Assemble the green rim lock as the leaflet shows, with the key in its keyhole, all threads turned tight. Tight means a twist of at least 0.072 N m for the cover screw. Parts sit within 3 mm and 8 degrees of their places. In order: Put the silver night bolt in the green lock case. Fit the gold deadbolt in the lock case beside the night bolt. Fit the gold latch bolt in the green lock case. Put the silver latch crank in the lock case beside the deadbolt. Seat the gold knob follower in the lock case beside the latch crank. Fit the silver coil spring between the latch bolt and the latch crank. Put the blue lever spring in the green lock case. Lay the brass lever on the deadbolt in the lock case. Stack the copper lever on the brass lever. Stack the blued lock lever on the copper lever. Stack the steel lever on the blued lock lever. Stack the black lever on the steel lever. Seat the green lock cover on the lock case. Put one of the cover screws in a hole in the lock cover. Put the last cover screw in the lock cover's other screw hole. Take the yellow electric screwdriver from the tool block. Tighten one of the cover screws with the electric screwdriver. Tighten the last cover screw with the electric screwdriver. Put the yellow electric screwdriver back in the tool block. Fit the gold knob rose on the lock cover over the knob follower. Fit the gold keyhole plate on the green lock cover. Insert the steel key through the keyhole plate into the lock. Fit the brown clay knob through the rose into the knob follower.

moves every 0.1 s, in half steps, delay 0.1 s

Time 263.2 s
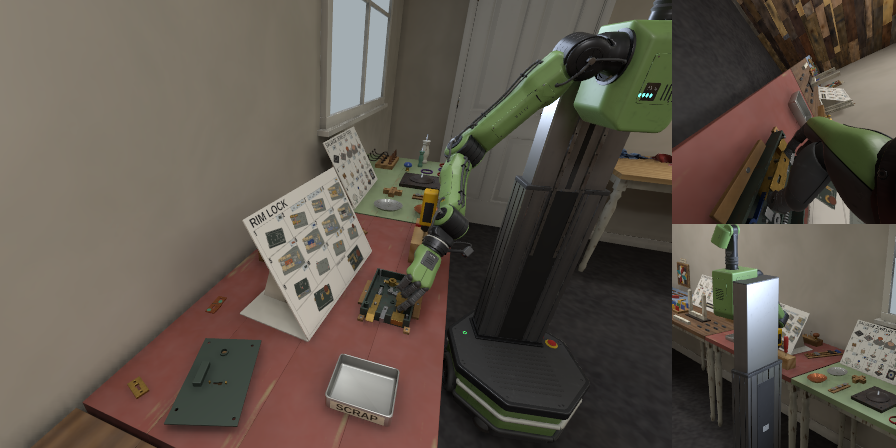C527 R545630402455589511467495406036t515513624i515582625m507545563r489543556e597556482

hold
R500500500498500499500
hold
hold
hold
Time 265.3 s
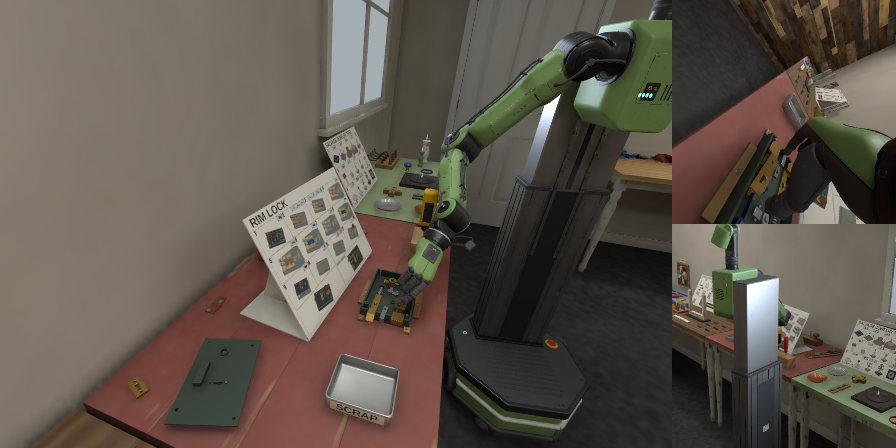C527 R545623402453588510467493406043t515507624i515587625m507543574r490540566e593553486

R500496500500500500500
R500500500
hold
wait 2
Rt501508500i500491500
Rt501511500i500488500
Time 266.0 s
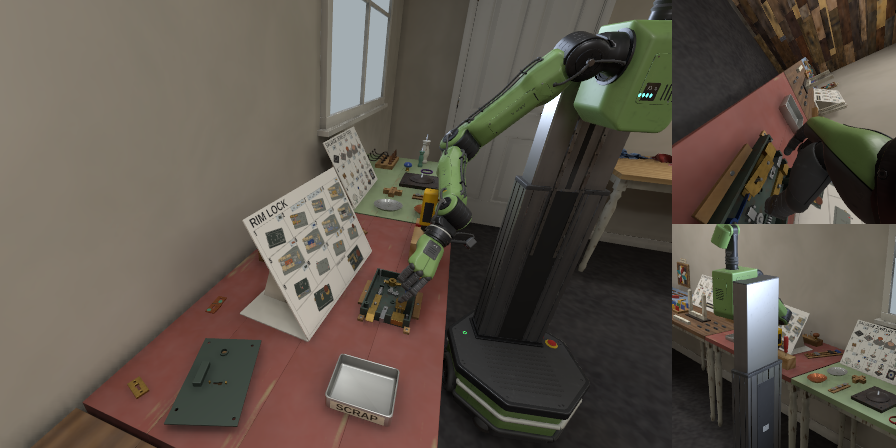C527 R545622402453588510467493406041t515508624i515585625m507543574r490540566e593553486

Rt500511500i499488500
Rt500509500i500488500
Rt500509500i500488500
Rt500509500i500495500
Rt500503500i500499500
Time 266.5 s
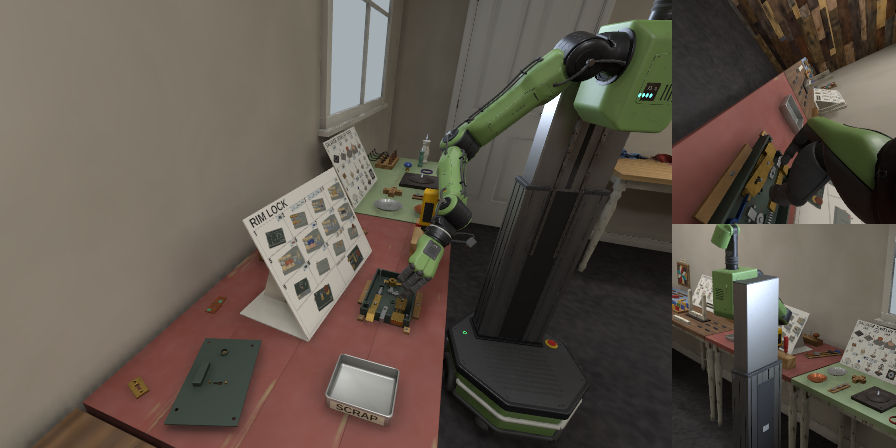C527 R545622402453588510467493406015t515524625i515566625m507543574r490540566e593553486

Rt500504499i501494499m500500499r500500499
Rt500503500i500497500m499500500r500500501
Rt500503499i500498499r500500501
Rt500507499i500495499m500501498r500500498
Rt500501500i500499500m500501500r500500499
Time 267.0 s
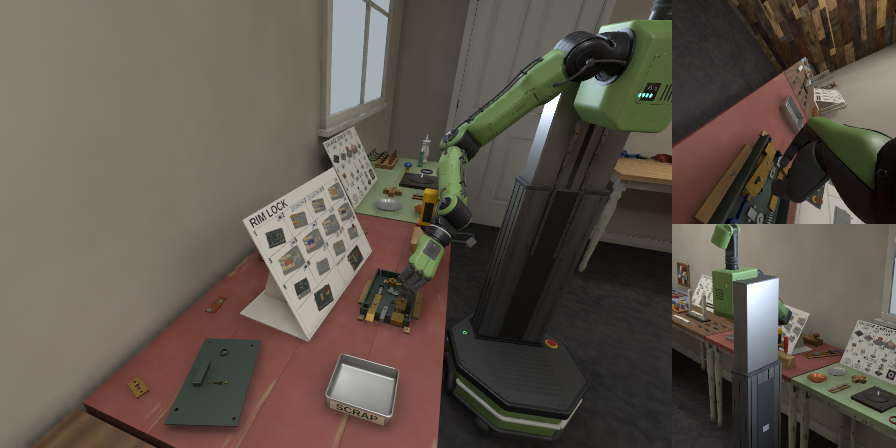C527 R545622402453588510467493406008t515530624i516562625m506543573r490540566e593553486

Rt500503499i500496499m500500499r500500499
Rt500498501i500504501m500500502r500500502
hold
Ri499504501r500500501
hold
R502500501
